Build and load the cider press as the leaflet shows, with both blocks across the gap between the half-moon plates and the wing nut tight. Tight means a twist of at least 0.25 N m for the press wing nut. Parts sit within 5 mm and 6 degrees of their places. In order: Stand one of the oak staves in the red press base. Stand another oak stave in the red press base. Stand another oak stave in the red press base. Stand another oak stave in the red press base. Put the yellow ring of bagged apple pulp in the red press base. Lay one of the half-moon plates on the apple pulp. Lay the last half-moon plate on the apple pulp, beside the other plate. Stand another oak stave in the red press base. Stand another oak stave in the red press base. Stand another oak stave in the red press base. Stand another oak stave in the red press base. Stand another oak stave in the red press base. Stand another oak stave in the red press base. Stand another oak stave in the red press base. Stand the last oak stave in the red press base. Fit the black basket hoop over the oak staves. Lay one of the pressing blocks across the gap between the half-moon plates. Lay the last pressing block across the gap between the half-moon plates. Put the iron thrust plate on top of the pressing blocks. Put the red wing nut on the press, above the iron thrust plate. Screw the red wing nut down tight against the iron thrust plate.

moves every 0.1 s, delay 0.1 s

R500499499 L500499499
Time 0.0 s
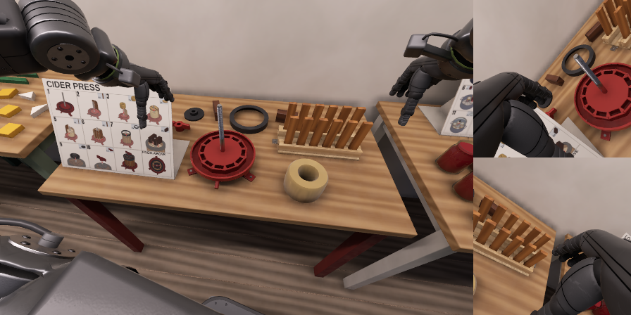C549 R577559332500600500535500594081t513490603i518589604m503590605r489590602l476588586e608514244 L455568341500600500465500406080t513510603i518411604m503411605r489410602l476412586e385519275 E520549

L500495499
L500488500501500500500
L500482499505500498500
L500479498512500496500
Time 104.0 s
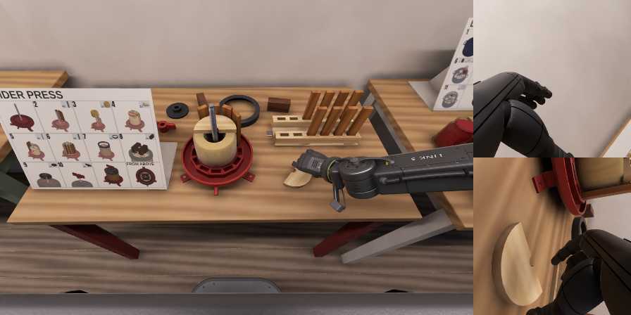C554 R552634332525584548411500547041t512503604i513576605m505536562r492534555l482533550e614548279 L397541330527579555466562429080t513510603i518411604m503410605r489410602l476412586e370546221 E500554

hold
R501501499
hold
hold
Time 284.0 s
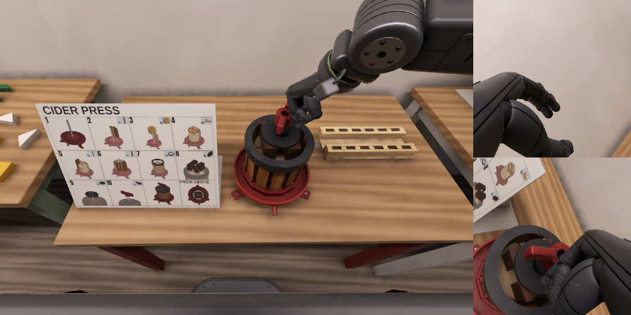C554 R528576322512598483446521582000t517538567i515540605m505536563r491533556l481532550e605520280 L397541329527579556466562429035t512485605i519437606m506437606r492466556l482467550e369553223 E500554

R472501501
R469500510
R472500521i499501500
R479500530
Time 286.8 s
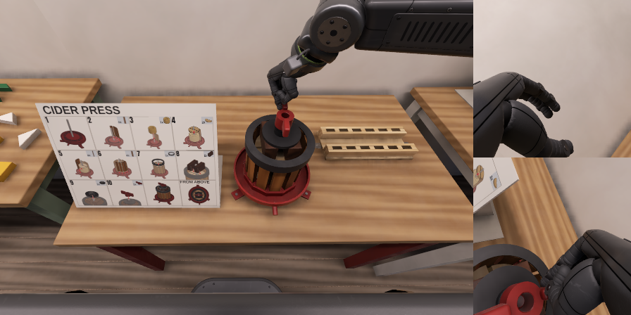C554 R526578340511598483446521582000t517537567i514540605m505536563r491533556l481532550e598522288 L397541329527579556466562429035t512485605i519437606m506437606r492466556l482467550e369553223 E500554

R532500476i499504501
R522500467
R513500468i499503500
R506500478
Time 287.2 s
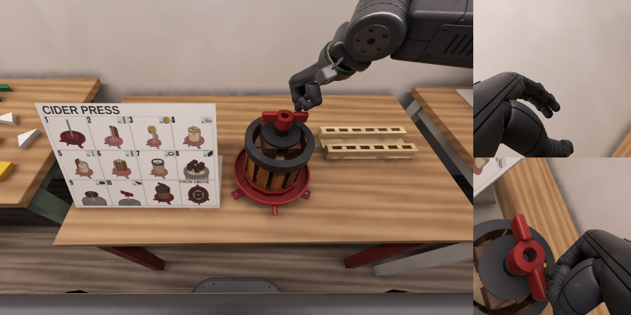C554 R535578330511598484446520582000t517537567i514542605m505536563r491533556l481532550e606523280 L397540329527579556466562429035t512485605i519437606m506437606r492466556l482467550e369553223 E500554

hold
hold
hold
hold
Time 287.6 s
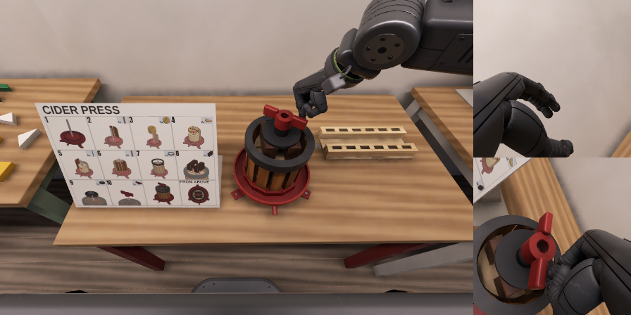C554 R535578329512598483446520582000t517537567i514542605m505536563r491533556l481532550e607524279 L397540329527579556466562429035t512485605i519437606m506437606r492466556l482467550e369553223 E500554

R494500487i499503500
R486500477i499503500
R475500474i499503500e489488507
R468500480e480484514
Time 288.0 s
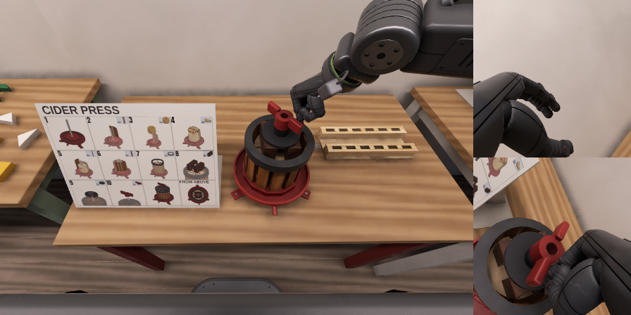C554 R531578324512598483446520582000t517537567i514542605m505536563r491533556l481532550e606522279 L397540329527579556466562429035t512485605i519437606m506437606r492466556l482467550e369553223 E500554

R463500493i499504500
R463500506
R469501520
R477501529i499505501
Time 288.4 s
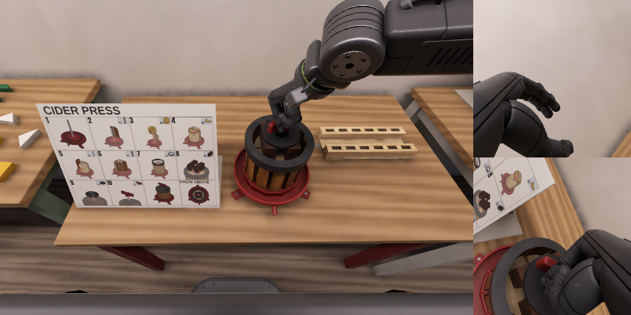C554 R519578325512598483446521582000t517537567i514541605m505536563r491533556l481532550e597518287 L397541329527579556466562429035t512485605i519437606m506437606r492466556l482467550e369553223 E500554

R491501535
R504500537i499506501
R519500533i499506501e502508502
R529500525i499506501e511508495
